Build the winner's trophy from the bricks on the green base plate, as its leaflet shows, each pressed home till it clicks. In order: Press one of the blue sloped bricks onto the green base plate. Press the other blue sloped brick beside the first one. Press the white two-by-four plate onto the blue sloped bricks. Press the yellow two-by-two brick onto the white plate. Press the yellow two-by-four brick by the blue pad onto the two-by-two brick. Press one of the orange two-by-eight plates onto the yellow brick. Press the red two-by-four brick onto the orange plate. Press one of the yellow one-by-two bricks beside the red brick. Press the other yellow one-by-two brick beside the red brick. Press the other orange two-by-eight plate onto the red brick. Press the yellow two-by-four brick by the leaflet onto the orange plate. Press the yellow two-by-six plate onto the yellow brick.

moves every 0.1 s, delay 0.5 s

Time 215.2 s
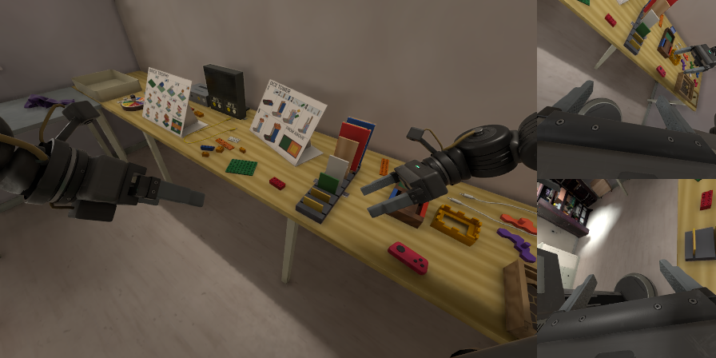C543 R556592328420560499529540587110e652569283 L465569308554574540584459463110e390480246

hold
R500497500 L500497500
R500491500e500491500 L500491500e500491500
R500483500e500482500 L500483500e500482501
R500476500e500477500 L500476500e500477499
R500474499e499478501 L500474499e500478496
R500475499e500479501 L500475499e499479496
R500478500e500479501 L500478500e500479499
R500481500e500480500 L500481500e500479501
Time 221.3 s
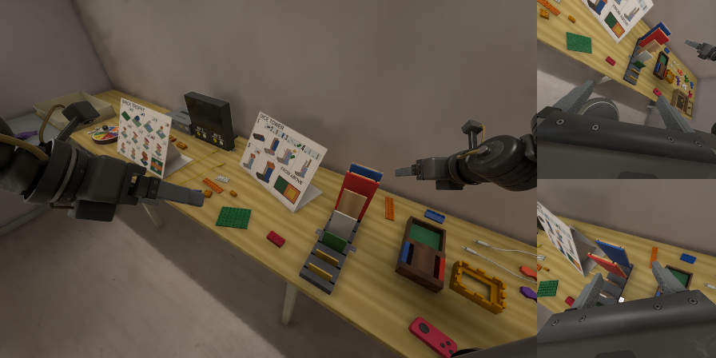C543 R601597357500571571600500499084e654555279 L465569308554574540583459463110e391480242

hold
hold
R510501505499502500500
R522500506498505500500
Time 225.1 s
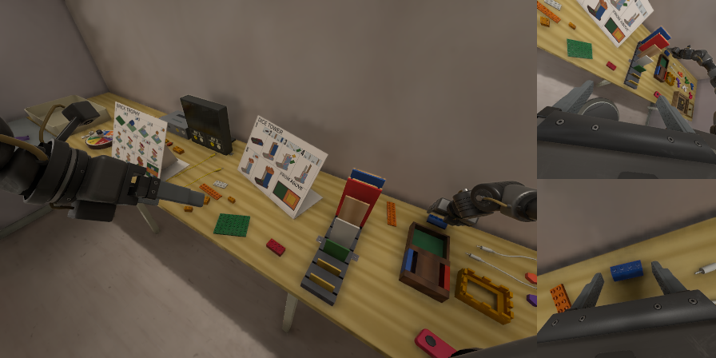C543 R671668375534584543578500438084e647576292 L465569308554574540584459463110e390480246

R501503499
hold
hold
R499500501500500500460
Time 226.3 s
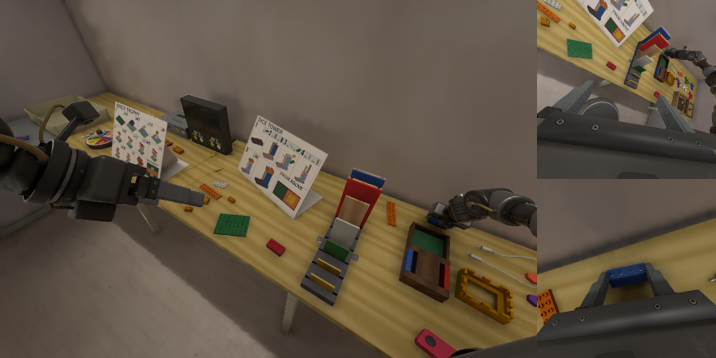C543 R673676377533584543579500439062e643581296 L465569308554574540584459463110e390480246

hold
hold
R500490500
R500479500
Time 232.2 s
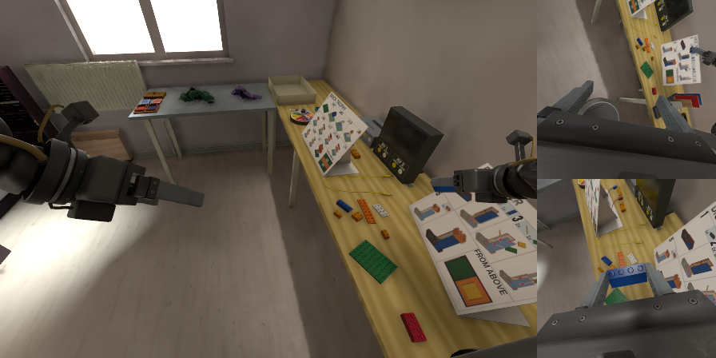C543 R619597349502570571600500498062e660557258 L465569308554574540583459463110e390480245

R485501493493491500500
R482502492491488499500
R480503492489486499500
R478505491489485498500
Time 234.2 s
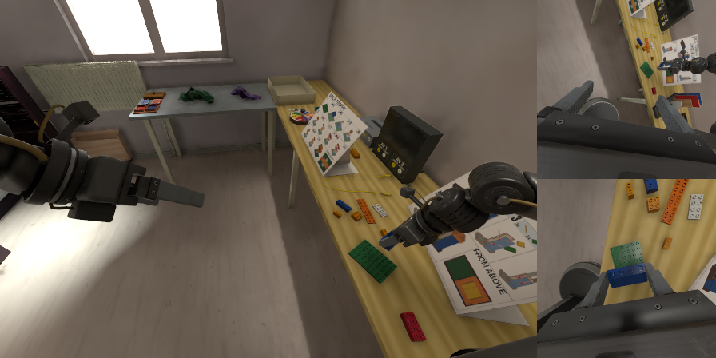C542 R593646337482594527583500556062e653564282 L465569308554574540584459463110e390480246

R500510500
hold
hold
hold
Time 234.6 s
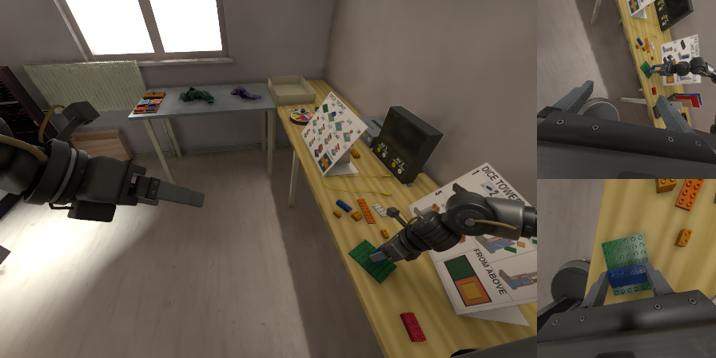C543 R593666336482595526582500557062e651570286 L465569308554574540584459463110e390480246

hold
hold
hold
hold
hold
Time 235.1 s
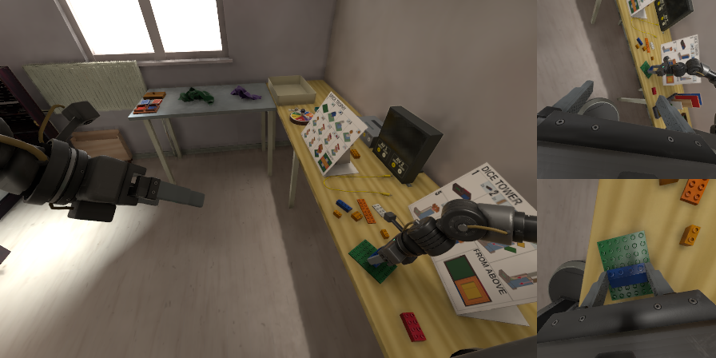C543 R593670337482595526582500557062e650573287 L465569308554574540584459463110e390480246

R500503499500500501500
R500506499
R501507499
R500506499
R501505499
R502505498
R502504499
R502502500
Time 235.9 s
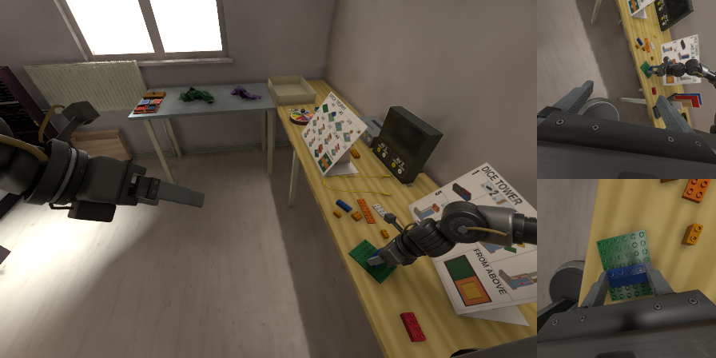C543 R593671336481595526582500557062e650573287 L465569308554574540584459463110e390480246

R500501499
R499501497
R500501497
R502501499500499500500
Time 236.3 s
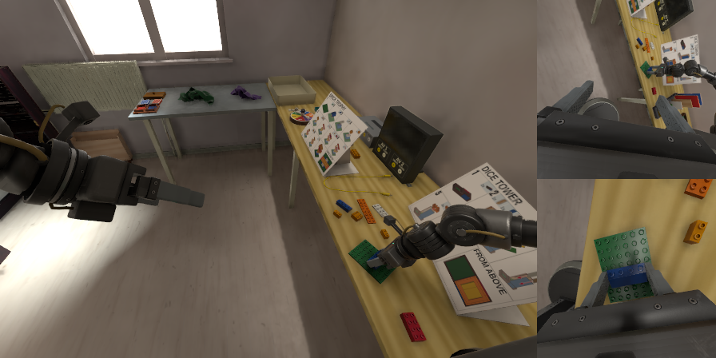C543 R594673336481595526582501557062e650574287 L465569308554574540584459463110e390480246

R502502499503499502500
R501502498507500505500
R501502498511500508500
R501502497512500509500
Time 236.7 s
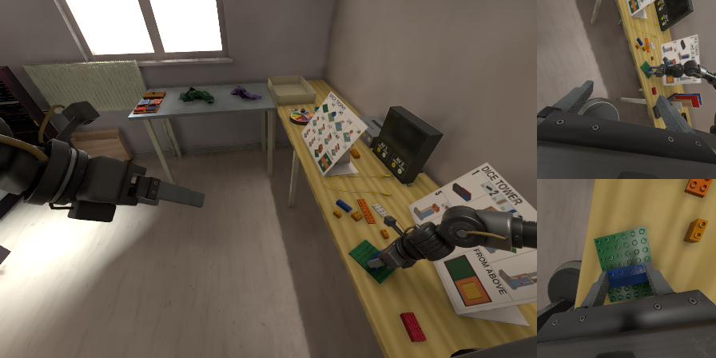C543 R593674335481595526582500557062e650574287 L465569308554574540584459463110e390480246

R502504498509500507500
R502505498505500504500
R502508498501500501500
R502512498498500499500
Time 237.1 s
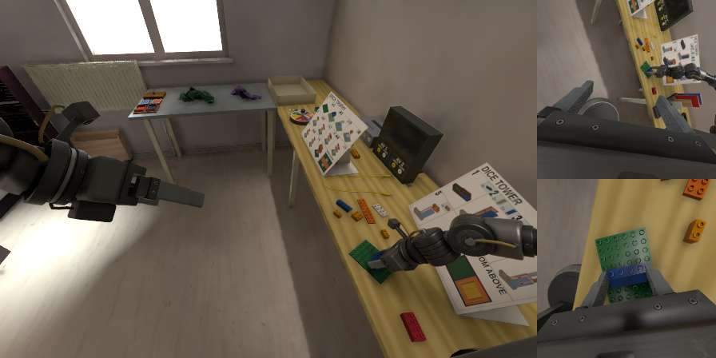C543 R594674335477591533582500558062e652574283 L465569308554574540583459463110e390480246

R502514498
R503514498497500499500
R503515498
hold
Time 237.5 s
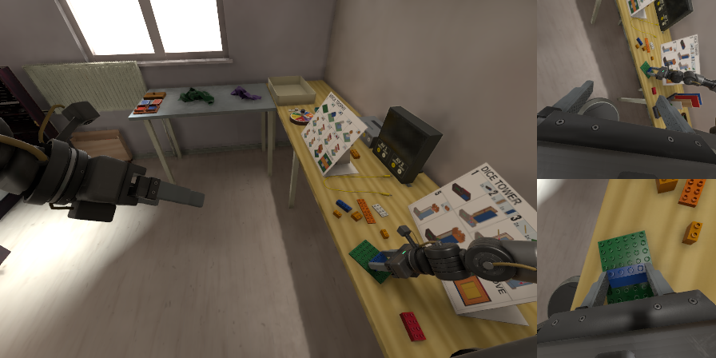C542 R594674335468584544582501558062e654573277 L465569308554574540583459463110e390480246

hold
R502508499498500499500
R501503499499500500515
R500502499
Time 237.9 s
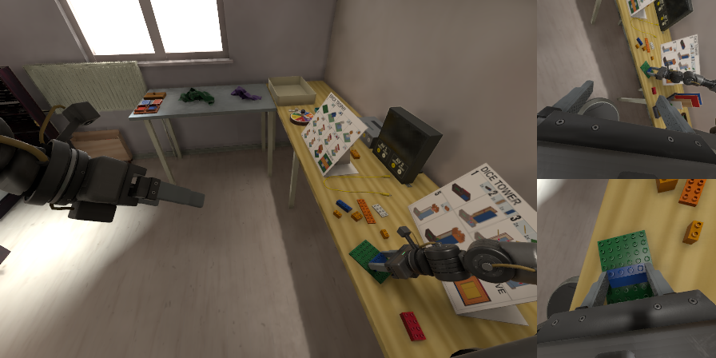C542 R595675336468584544582500558062e655573278 L465569308554574540583459463110e391480247

hold
hold
hold
hold
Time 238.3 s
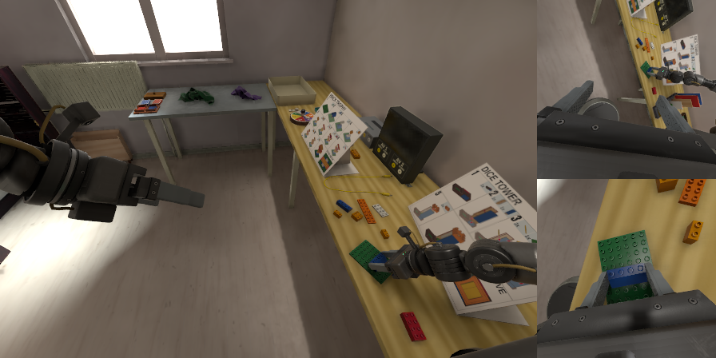C542 R595674335468584544582500558062e655573277 L465569308554574540583459463110e391480246

hold
hold
hold
hold
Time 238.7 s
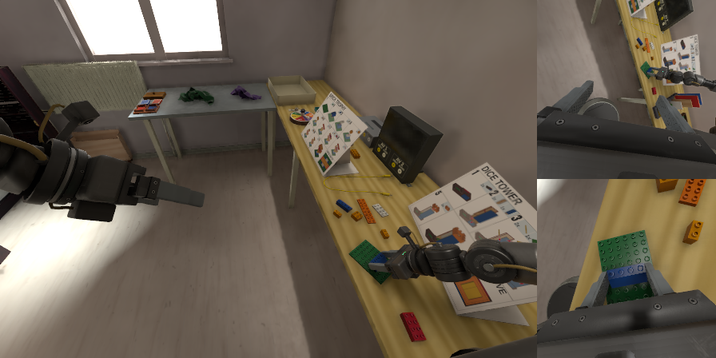C542 R594674335468584544582500558062e654573277 L465569308554574540584459463110e390480246

hold
R500490500
R500480500500501500500
R500472503500506500500
R499471506499511500500
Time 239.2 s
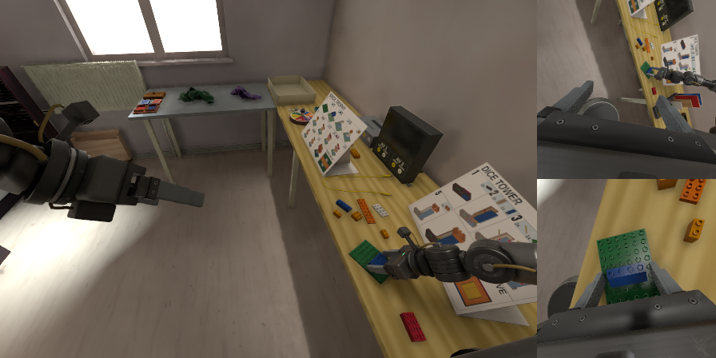C543 R594675335468584544582501558077e654573277 L465569308554574540584459463110e390480246

R498474513499515500500
R498480519499517499500
R496485523499518499500
R496489526499518499497
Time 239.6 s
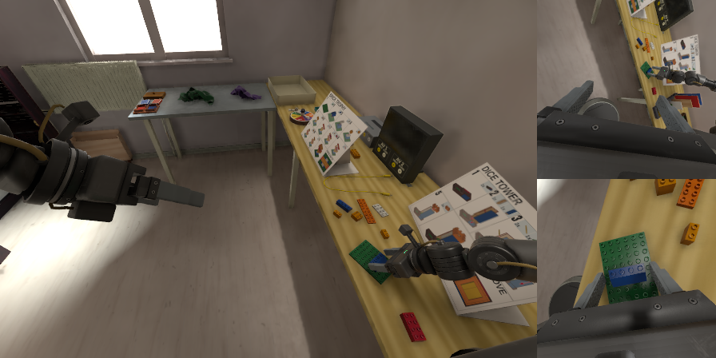C543 R594671334469584544582501557077e655571275 L465569308554574540584459463110e390480245

R495491527499518500500
R495493528499519500500
R495495529498519499500e480507539
R494496530498519499500e476505542
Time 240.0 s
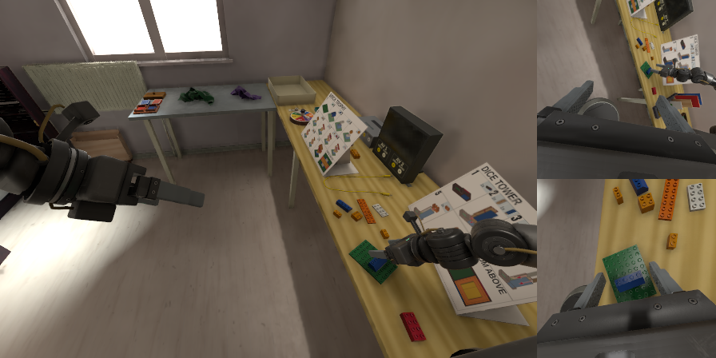C542 R594661338476585548590501543077e655568276 L465569308554574540584459463110e390480246

R495498530499518499500e474505539
R494499529499518500500e472505537
R494499529498519500500
R494499529498519500500
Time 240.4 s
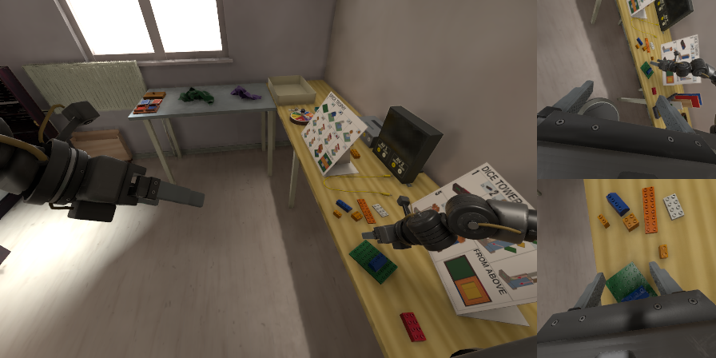C543 R592656350491586551599501514077e650572287 L465569308554574540584459463110e390480246

R494501529499518500500
R494502529499518500500
R494502529499518500500e465500529
R494503528499518500500e463494529
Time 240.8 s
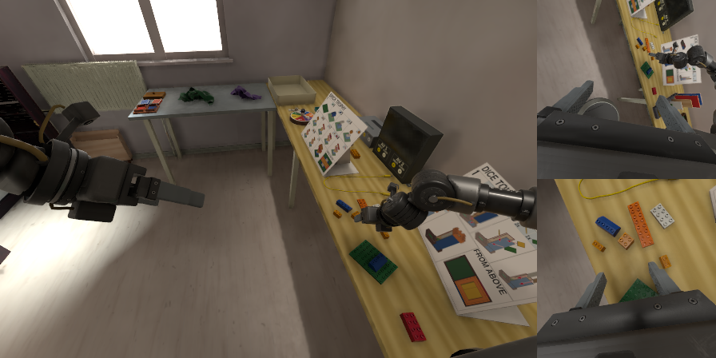C543 R590655363505587550599501488074e640574303 L465569308554574540584459463110e390480246

R494505527499518500500e461491528
R494506526499519500500e461493525
R494507525499518501500e460501521
R494510523499518501500e461507517
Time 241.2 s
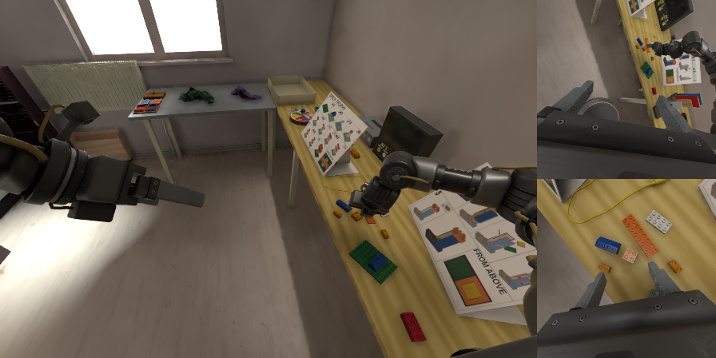C543 R587655376517588545592501462074e626576317 L465569308554574540584459463110e390480246

R496516517499516501500e465510513
R497520512500513500500
R499520507500508500500
R499516503
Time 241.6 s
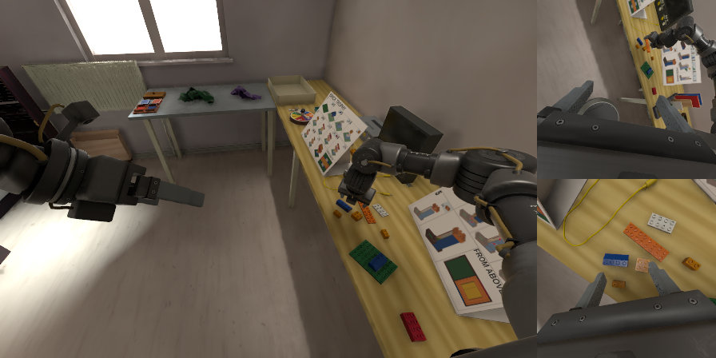C543 R585657386527589538581501441074e610573328 L465569308554574540584459463110e390480246

R501509500
R501503499
hold
hold
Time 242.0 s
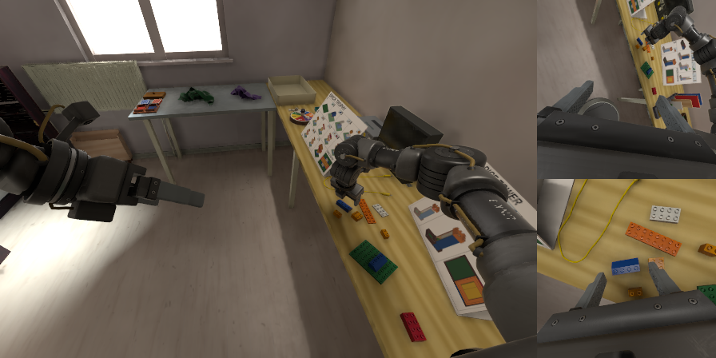C543 R583663395535590528562500422074e595577334 L465569308554574540584459463110e390480246

hold
R500505501
R501510502500499499500
R502514502
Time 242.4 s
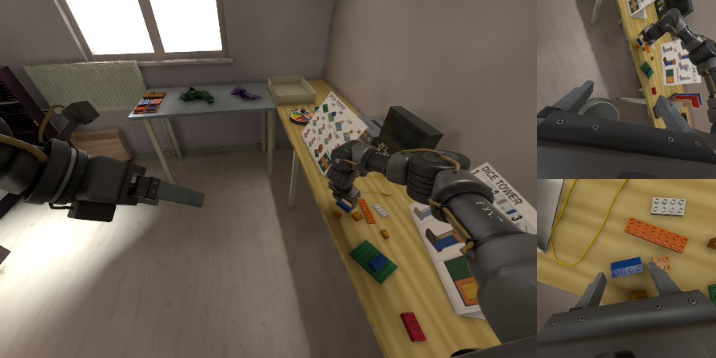C543 R583668396535590527560500420074e593580334 L465569308554574540584459463110e390480246

R503514503500500500500
R503512502
R502509502
R501506501
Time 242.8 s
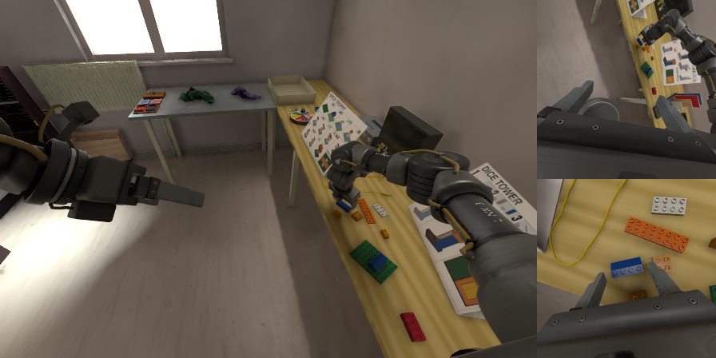C543 R583669396535590527560500420074e593580334 L465569308554574540584459463110e390480246

R501503500
R500501500
hold
R500500500500500500460
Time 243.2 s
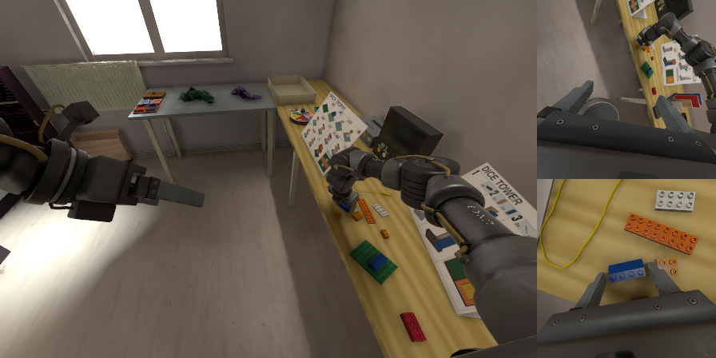C543 R584674397536589527561500420074e590583334 L465569308554574540584459463110e390480246

R500500500500500500460
R500500500500500500460
R500500500500500500460
R500500499500500500490
R500500499500500500490
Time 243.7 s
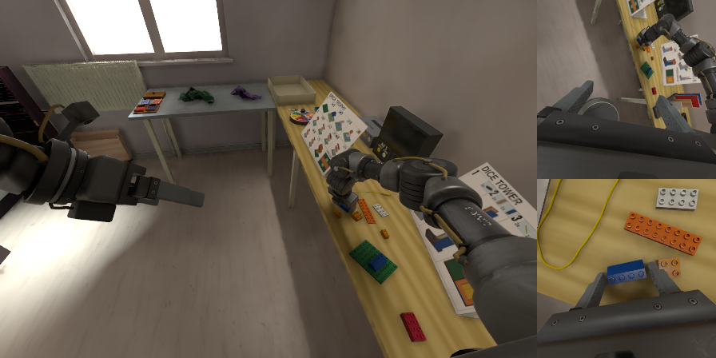C543 R584676397536589527561500420074e590585334 L465569308554574540584459463110e390480246

R500500500500500500490
hold
hold
hold
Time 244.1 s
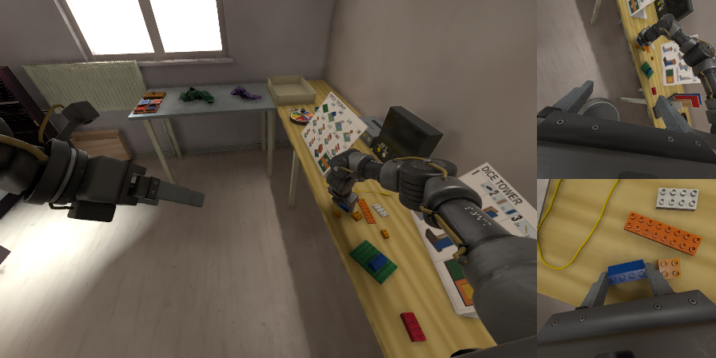C543 R584676397536589527561500420062e590585334 L465569308554574540584459463110e390480246

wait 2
R500490500
R500479499500499500500
R500471498499494501500
R500469495498489501500
R501473490498486502500
R501479486498483502500
R502485481498482502500
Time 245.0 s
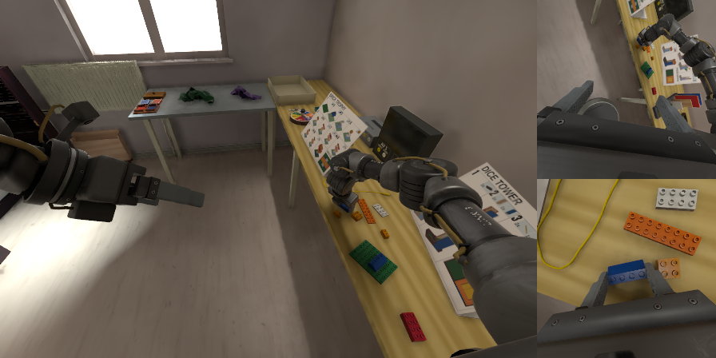C543 R584675397536589527561500421062e590584334 L465569308554574540584459463110e390480246

R502488479497482502500
R502491477497482502500
R501493476497482502500
R502495474497482502500
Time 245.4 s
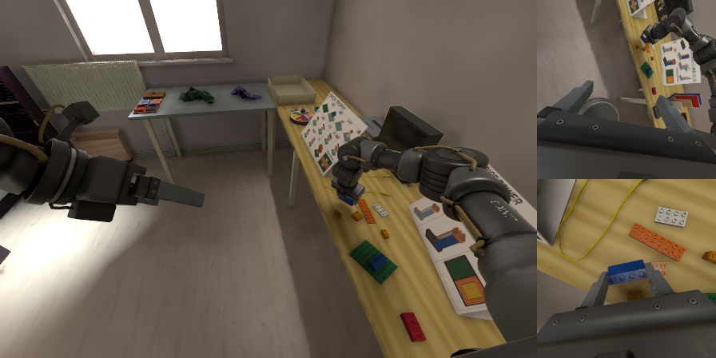C543 R584663395530590530571500430062e600576333 L465569308554574540583459463110e390480246

R502496473497481501500
R502498473497482501500
R503498473497482501500e522493482
R503499473497482501500
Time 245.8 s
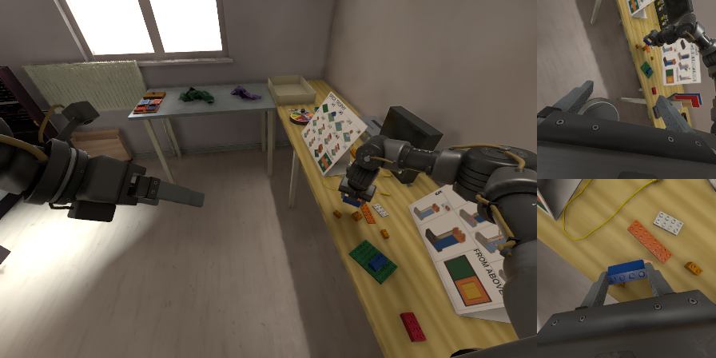C543 R585657387519592534587500451062e614572326 L465569308554574540583459463110e390480246

R502499473497482501500
R503501472497482500500
R503501472497482500500
R503502473497482500500
